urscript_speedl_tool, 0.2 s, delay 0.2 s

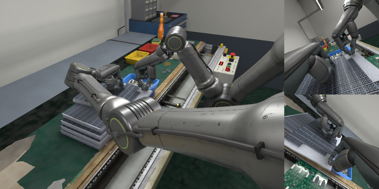R 15 432 779, 1 100 0, -92 1 40, 0, tips 17 49 146, 20 63 148, 8 53 75, -12 51 67, -26 50 61. L -87 435 783, 34 87 36, -28 46 -84, 0, tips 25 -53 95, 20 -60 149, 7 -52 89, -12 -48 79, -26 -46 72. Camera 543, 0 52 86, 100 -1 0

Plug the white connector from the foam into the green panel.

speedl(in_tool([0.000, 0.002, 0.000, 0.02, -0.01, 0.00]), a=5) # right
rq_move(254) # right
set_thumb([-0.001, 0.006, -0.003]) # right
set_index([-0.001, -0.007, -0.008]) # right
set_middle([0.000, 0.000, 0.000]) # right
set_ring([0.000, 0.000, 0.000]) # right
set_little([-0.003, 0.000, -0.005]) # right
speedl(in_tool([0.000, 0.000, 0.000, 0.00, 0.00, 0.00]), a=5) # left
rq_move(255) # left
set_thumb([0.000, 0.000, 0.000]) # left
set_index([0.000, 0.000, 0.000]) # left
set_middle([0.000, 0.000, 0.000]) # left
set_ring([0.000, 0.000, 0.000]) # left
set_little([0.000, 0.000, 0.000]) # left
